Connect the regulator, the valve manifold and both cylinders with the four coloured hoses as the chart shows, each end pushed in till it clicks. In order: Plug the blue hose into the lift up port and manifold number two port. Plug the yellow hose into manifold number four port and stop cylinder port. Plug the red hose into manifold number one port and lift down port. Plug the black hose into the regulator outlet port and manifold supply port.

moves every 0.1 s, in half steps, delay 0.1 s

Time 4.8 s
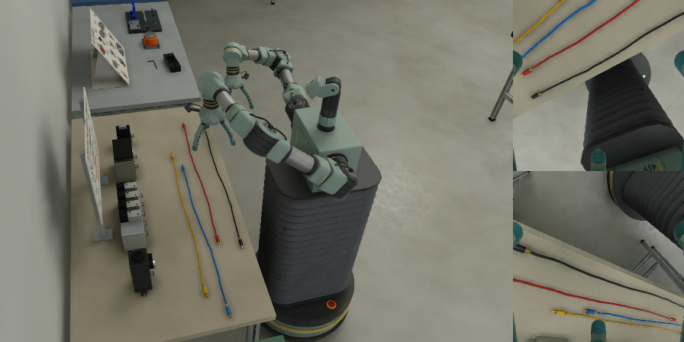C542 R492809697506597477535476409142t500418647i571541647m429541647e544776747 L475777597500600500472500596142t500582647i571459647m429459647e519733543

R481510447507472504500
R481502447508472508500e423524472
R482496449510474507500e425510471 Le498500507
R482488451513474509500e433498469
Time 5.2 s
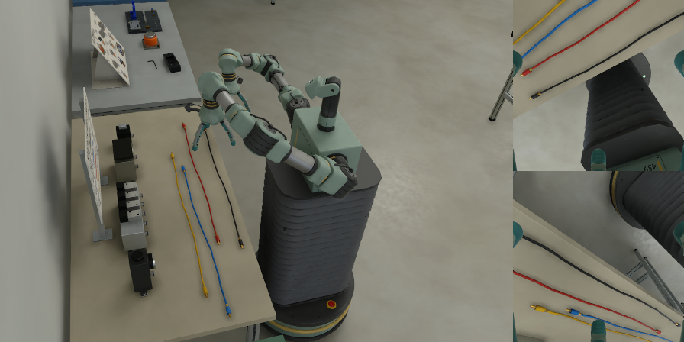C542 R489811689507598482549481415142t500418647i571541647m429541647e532782744 L475777596500600500472500596142t500582647i571459647m429459647e519733543

R483484455515476510500e433490467
R484478457516476512500e436480464
R485476461516480512500e446478470
R486476466515482510500e452470468
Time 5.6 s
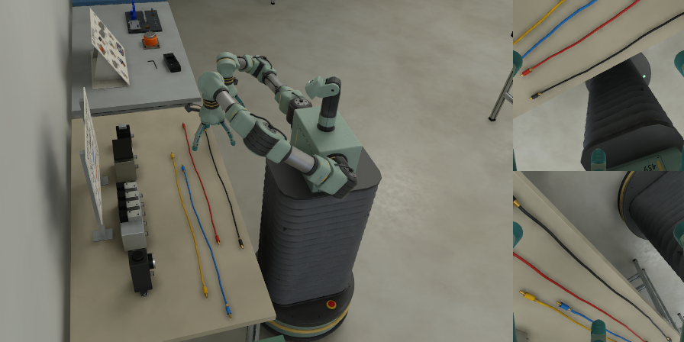C542 R485809682504599490561490421142t500418647i571541647m429541647e521781740 L475777596500600500472500596142t500582647i571459647m429459647e519733543

R490474472515484510500e459470472
R491476476515486510500e463470473
R494476479513488511500e470470475
R495478481513492509500
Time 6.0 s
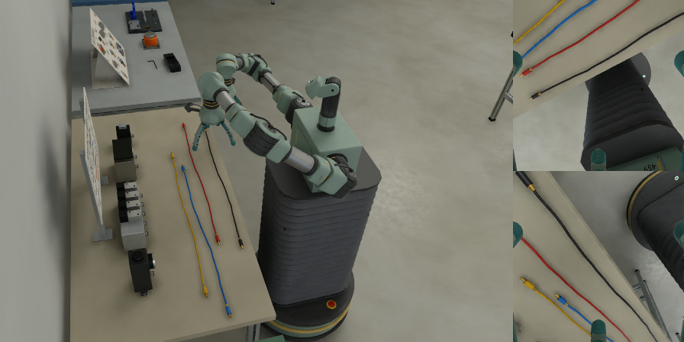C542 R483806678499600499568500427142t500418647i571541647m429541647e514777735 L475777597500600500472500596142t500582647i571459647m429459647e519733543

R496480487510494507500
R499482488508494506500
R500486492507496504500
hold
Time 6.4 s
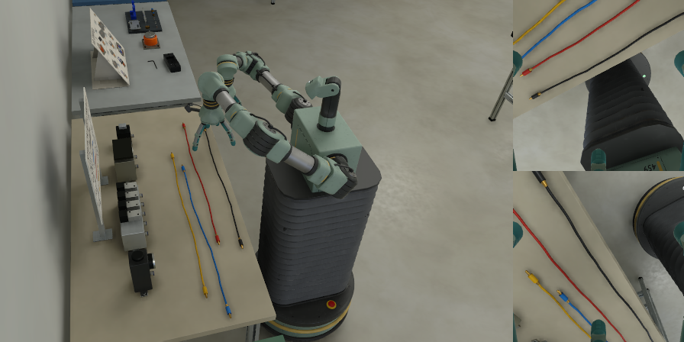C542 R482803676495600505571507430142t500418647i571541647m429541647e511773732 L475777596500600500472500596142t500582647i571459647m429459647e519733543

hold
R501494498
hold
hold
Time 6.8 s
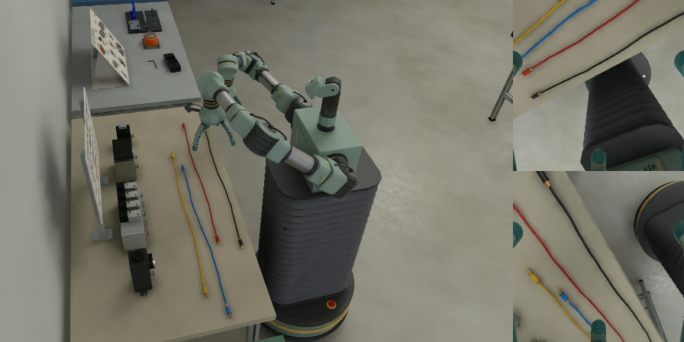C542 R481802676494600506571509430142t500418647i571541647m429541647e510772731 L475777597500600500472500596142t500582647i571459647m429459647e519733543

hold
R504498499
hold
R501500496t500507500i494496500m506496500 L504498499500488500500t500492500i493504500m507504500
R496502487501502502500t500512500i490494500m510494500 L504498499500462500500t500488500i489506500m511506500
R489504476501506502500t500511500i490494500m510494500e483490484 L504498499500428500500t500489500i490506500m510506500
